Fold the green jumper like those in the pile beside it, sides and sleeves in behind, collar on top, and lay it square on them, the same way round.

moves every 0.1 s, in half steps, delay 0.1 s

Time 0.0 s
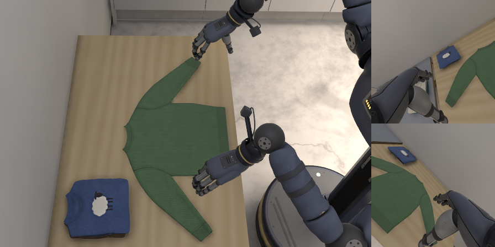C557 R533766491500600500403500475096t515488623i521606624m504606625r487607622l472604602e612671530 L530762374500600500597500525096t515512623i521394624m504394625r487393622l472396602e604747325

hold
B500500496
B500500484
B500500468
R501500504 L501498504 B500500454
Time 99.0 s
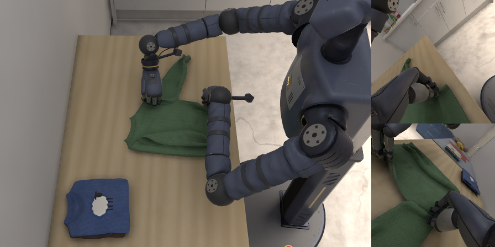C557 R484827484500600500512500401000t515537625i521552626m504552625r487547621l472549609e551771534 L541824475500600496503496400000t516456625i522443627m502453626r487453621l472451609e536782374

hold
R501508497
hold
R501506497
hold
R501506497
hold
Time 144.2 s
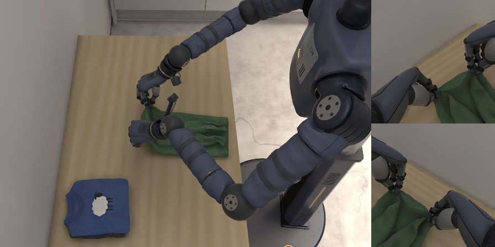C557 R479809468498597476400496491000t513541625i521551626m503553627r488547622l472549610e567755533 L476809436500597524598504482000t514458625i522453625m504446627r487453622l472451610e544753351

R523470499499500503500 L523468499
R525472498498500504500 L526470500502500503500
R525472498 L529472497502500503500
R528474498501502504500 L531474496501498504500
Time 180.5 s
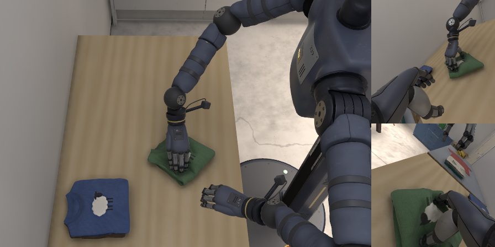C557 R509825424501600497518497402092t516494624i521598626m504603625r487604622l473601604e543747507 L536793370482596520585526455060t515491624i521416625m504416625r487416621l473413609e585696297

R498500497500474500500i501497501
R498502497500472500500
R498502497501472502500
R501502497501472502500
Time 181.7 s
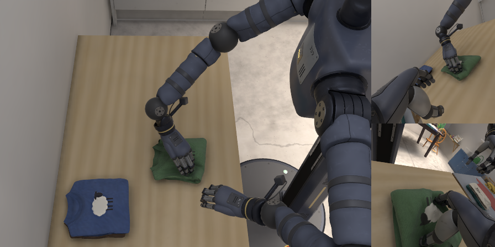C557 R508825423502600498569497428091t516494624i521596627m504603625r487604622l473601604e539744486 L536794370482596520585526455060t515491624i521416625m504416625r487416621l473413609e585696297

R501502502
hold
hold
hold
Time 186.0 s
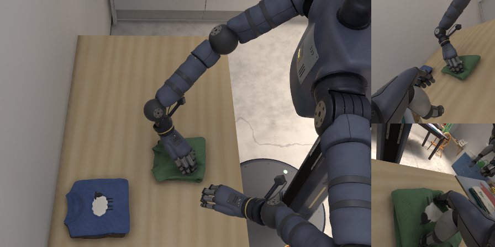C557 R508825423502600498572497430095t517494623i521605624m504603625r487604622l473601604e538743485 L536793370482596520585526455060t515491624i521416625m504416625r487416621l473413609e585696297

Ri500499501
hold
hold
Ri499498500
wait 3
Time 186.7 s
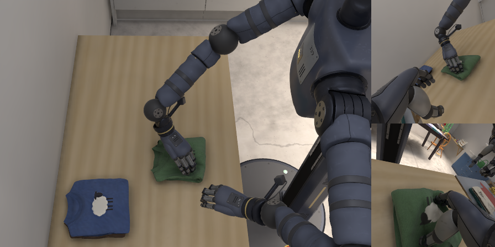C557 R508825423502600498572497430093t516494623i521602625m504603625r487604622l473601604e539743485 L536793370482596520585526455060t515491624i521416625m504416625r487416621l473413609e585696297

hold
Rt499501500i500498501
Ri500496501
Ri500495502
Ri500494501
Ri500495501
Ri500495501
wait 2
Ri501497501
hold
R500496500t499503502i500497500m500495500r500496500l500497502e493494507
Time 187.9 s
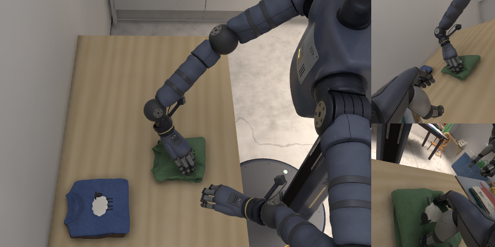C557 R508825423502600498572497430091t516494623i521597627m504603625r487604622l473601604e538743485 L536793370482596520585526455060t515491624i521416625m504416625r487416621l473413609e585696297

R500488500501500502500t499503501i500499499e491490515
R499474503501502502500i500501499m500495500r500496500
R499460503501504502500t499507500i500504499m500501500r500495500l500498501
R502458503501508502500t500512501i500499501m500499501r500495500l500498501
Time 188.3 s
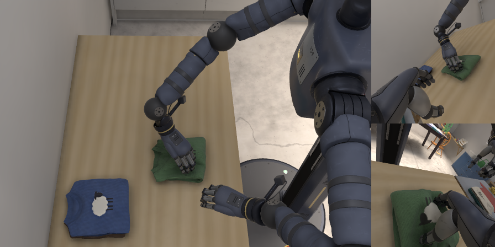C557 R508821423501600498571498429085t516497625i521596626m504598625r487600622l473598606e536741490 L536794370482596520585526455060t515491624i521416625m504416625r487416621l473413609e585696297

R502464503503518501500t500498500i500500499m500499500r500499500l499500500
R502470511502526499500l500501500
R503478512500524500500i500501499r500501500
R503490508
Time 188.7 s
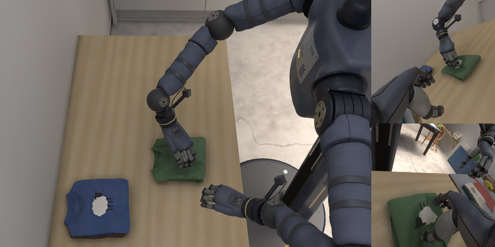C557 R508814424501600500560499420084t515498625i521596625m504597625r487597622l472597606e536740501 L536794370482596520585526455060t515491624i521416625m504416625r487416621l473413609e585696297

hold
hold
R501496502500504500500t500505500i500494500m500494500r500495500l500498501
R503490508500510500500t500511500i500488500m500488500r500489500l500493503
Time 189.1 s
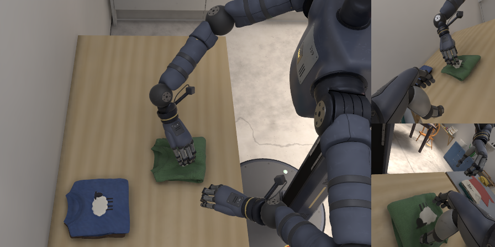C557 R509813425500600500557499418085t515497625i521597625m504597625r487597622l472598606e536740503 L536794370482596520585526455060t515491624i521416625m504416625r487416621l473413609e585696297

R503486515500518500500t500511500i500489500r500489500l500492503
R503484519500524500500t500502500i500498500m500499500r500494500l500493502
R508482526500528500500t500513500i500493500m500497500r500497500l500495501
R510478529500530500500t499500500i500499500m500499500
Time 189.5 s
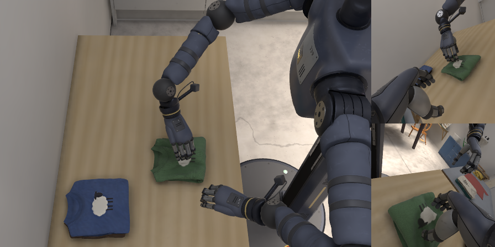C557 R509810428500600500544500410066t515506625i521587625m504588625r487586622l472589609e538739512 L536793370482596520585526455060t515491624i521416625m504416625r487416621l473413609e585696297

R514480532500532500500t500511500i500493500m500495500
R515482533500534500500t500497499i500501500m500499500
R517484537500534500500e521484561
R518486538500532500500i500503500
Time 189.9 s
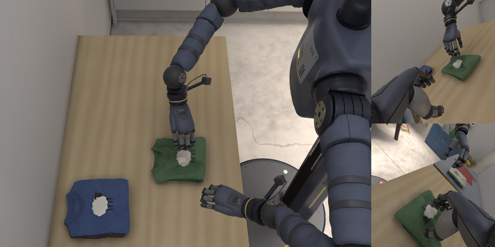C557 R512805435500600500521500402055t515513625i521582625m504584625r487585622l472587609e542736526 L536793370482596520585526455060t515491624i521416625m504416625r487416621l473413609e585696297

R516488535500532500500t500498500
R515492531497532499500
R514496524496532501500
R512498521494532502500
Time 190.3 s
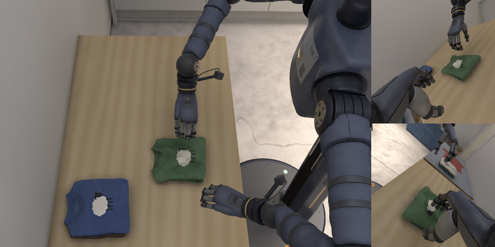C557 R515803443500600499496499400060t515509624i521584625m504585625r487585622l472587609e549735537 L536794370482596520585526455060t515491624i521416625m504416625r487416621l473413609e585696297

R510496519493532500500
R510498519493532500500
R510498519492532503500
R513498520492532503500
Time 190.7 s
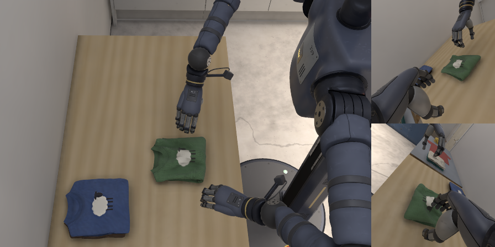C557 R518803447498600494472493404060t515509624i521584625m504585625r487585622l472587609e558738544 L536794370482596520585526455060t515491624i521416625m504416625r487416621l473413609e585696297

R514498522493532500500
R514498522493532500500
R514498522494532502500
R514498522494532502500
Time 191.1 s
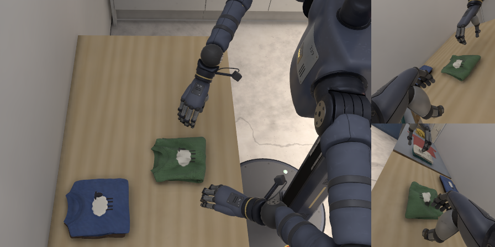C557 R520802451495599489450488414060t515509624i521584625m504585625r487585622l472587609e570743549 L536793370482596520585526455060t515491624i521416625m504416625r487416621l473413609e585696297

R514498522492532503500
R517498522492532503500
R518498524494532502500
R517498522494532502500
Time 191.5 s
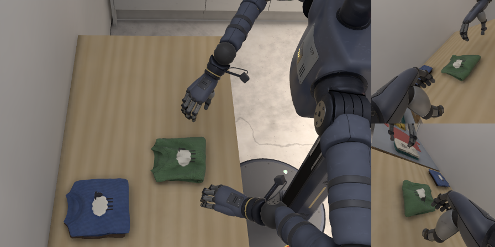C557 R524801456490598485431482430060t515509624i521584625m504585625r487585622l472587609e584747551 L536793370482596520585526455060t515491624i521416625m504416625r487416621l473413609e585696297

R517500522494532502500e557516503
R517500525494532502500
R517498525492532503500
R518500524494532502500
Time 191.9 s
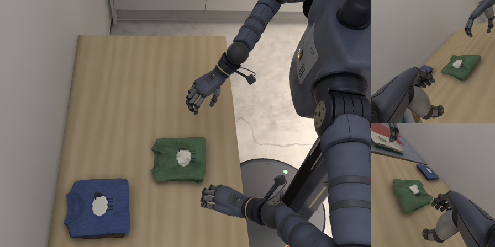C557 R527801461485597483416478450060t515509624i521584625m504585625r487585622l472587609e597751551 L536794370482596520585526455060t515491624i521416625m504416625r487416621l473413609e585696297

R521500525494532502500
R520500523494532502500
R517500522494528502500
R513500520494524502500
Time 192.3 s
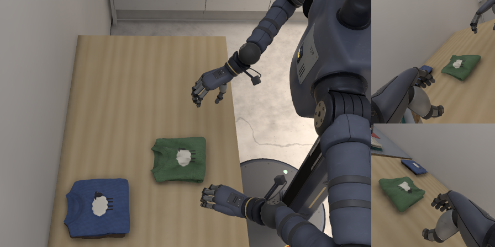C557 R531801467480596482407475473060t515509624i521584625m504585625r487585622l472587609e610753549 L536793370482596520585526455060t515491624i521416625m504416625r487416621l473413609e585696297

R510500515497518502500
R508500509498514501500
R506500506
hold
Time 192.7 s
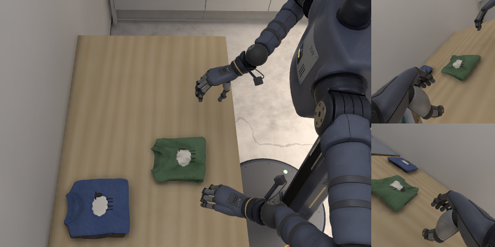C557 R533801470476596482405474486060t515509624i521584625m504585625r487585622l472587609e616754547 L536793370482596520585526455060t515491624i521416625m504416625r487416621l473413609e585696297

hold
hold
hold
R499500498 L499500503 B500500502
R498500497 L499500503500502500500 B501500505
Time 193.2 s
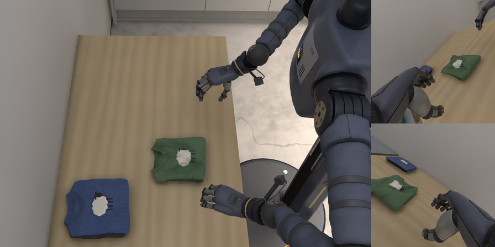C557 R533801470476596482405474486060t515509624i521584625m504585625r487585622l472587609e616754547 L536794370482596520585526455060t515491624i521416625m504416625r487416621l473413609e585696297

R497500495500498500500 L499500503 B501500508
R496500493 L498500504 B502500510
R497500492500498500500 L497500507500502500500 B502500512
R498500494500498500500 L497498509500504500500 B502500514
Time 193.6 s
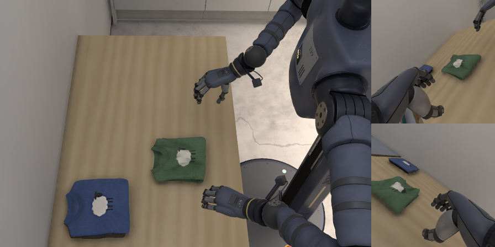C557 R531801466477596481405474482060t515509624i521584625m504585625r487585622l472587609e611755546 L537794369482596520586526456060t515491624i521416625m504416625r487416621l473413609e588696297

R498500494500498500500 L496500512500504500500 B503500516
R498500494500498500500 L495500515500506500500 B503500518
R498500494500498500500 L491500515500506500500 B503500520
R499500496500498500500 L490500518500506500500 B503500521
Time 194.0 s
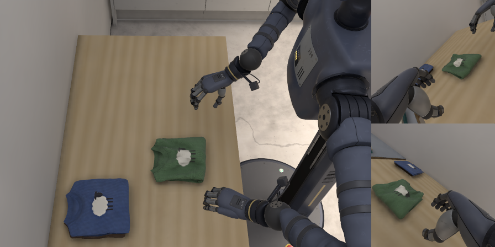C557 R528801460478596480407474475060t515509624i521584625m504585625r487585622l472587609e603755545 L538793368481596520587526457060t515491624i521416625m504416625r487416621l473413609e594699295

L492500520500508500500 B504500521
R499500498 L490498521500508500500 B504500522
R499500498500498500500 L488500522500508500500 B504500523
R499500498 L488500525500508500500 B504500524
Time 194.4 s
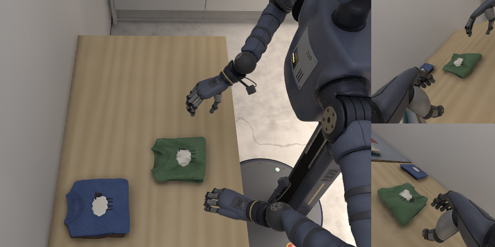C557 R524801454480596478409474468060t515509624i521584625m504585625r487585622l472587609e593755544 L538793367481596520587526458060t515491624i521416625m504416625r487416621l473413609e601703295

R499500498 L488500525500508500500 B504500523
L488500525500510500500 B504500523
L487500523500510500500 B503500523
R501500502 L487498523500508500500 B503500522
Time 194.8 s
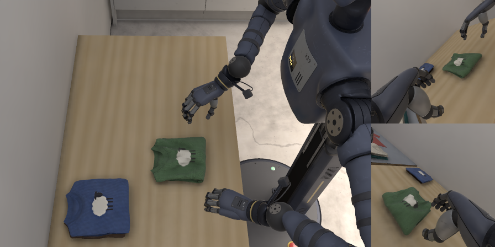C557 R521801447482596477412474461060t515509624i521584625m504585625r487585622l472587609e583755542 L538794367481596520587525458060t515491624i521416625m504416625r487416621l473413609e607707294

L488498522500508500500 B503500520
R501500504500502500500 L487500523500508500500 B504500519
L485500522500508500500 B503500518
R499500503 L487500520500508500500 B503500517
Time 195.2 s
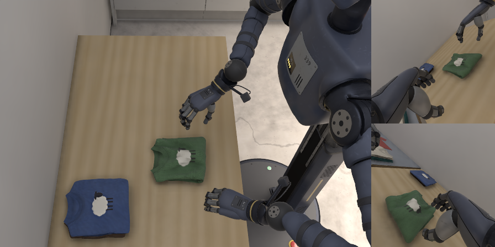C557 R519801442483596476414474457060t515509624i521584625m504585625r487585622l472587609e576755540 L538793367481596519587525458060t515491624i521416625m504416625r487416621l473413609e611712295

R501500504 L490500518501508502500 B502500515
R502500506500502500500 L492500517501506502500 B502500512
R502498506 L491498515500506500500 B502500510
R502498506500502500500 L490498514 B502500508
